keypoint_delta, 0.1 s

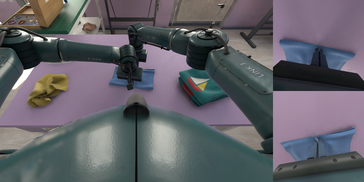R -5 475 451, -2 99 -14, 99 0 -16, 3. L -27 476 355, 3 99 16, -99 0 17, 3. Base. Head 0 57. Camera 1310, 0 84 54, 100 0 0

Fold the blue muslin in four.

R500505501504500497496500499 L500504500504500499496500501 B500500500
